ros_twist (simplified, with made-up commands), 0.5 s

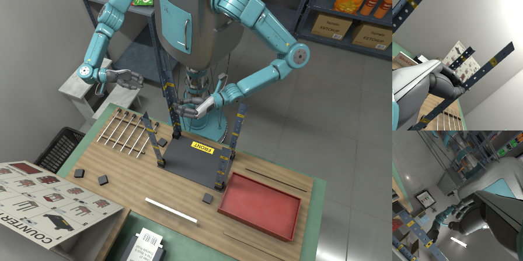R 391 51 1021, -11 99 8, -98 -10 -15, 16, tips 16 31 124, 24 62 125, 7 62 125. L 369 287 1095, 59 -81 4, -81 -59 -5, 0, tips 16 -42 124, 23 -54 125, 8 -52 127. Base. Camera 668 713 1785, -34 -37 -86, -73 69 -1

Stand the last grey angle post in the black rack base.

right_twist: {linear: {x: 0.000, y: 0.000, z: 0.000}, angular: {x: 0.00, y: 0.00, z: 0.00}}
right_gripper: {position: 0.017}
right_thumb: {thumb_x: 0.000, thumb_y: 0.000, thumb_z: 0.000}
right_index: {index_x: 0.000, index_y: 0.000, index_z: 0.000}
right_middle: {middle_x: 0.000, middle_y: 0.000, middle_z: 0.000}
left_twist: {linear: {x: 0.003, y: -0.001, z: -0.010}, angular: {x: 0.01, y: -0.01, z: -0.02}}
left_gripper: {position: 0.000}
left_thumb: {thumb_x: 0.000, thumb_y: 0.000, thumb_z: 0.000}
left_index: {index_x: 0.000, index_y: 0.000, index_z: 0.000}
left_middle: {middle_x: 0.000, middle_y: 0.000, middle_z: 0.000}
cmd_vel: {linear: {x: 0.000, y: 0.000}, angular: {z: 0.000}}
